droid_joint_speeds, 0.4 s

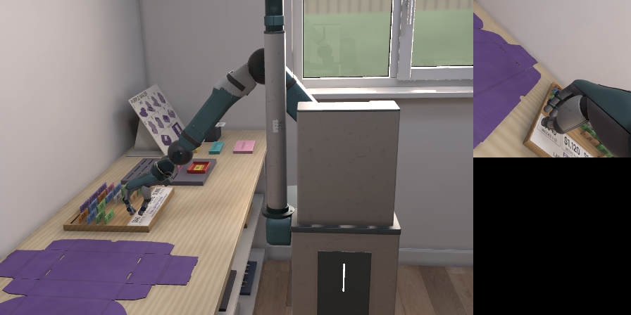R joints -89 31 109 -7 0, 49 613 75, 0 18 -98, 1 98 18, 9, tips 15 35 125, 24 59 126, 6 59 125. Torso joints 532. Base. Camera -1319 86 698, 94 14 -31, 14 -99 -4

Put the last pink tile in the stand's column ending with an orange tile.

[0.00, 0.00, 0.00, 0.00, 0.00, 0.90, 0.000, 0.000, 0.000, 0.000, 0.000, 0.000, 0.000, 0.000, 0.000, 0.000, 0.186, 0.000, 0.000]
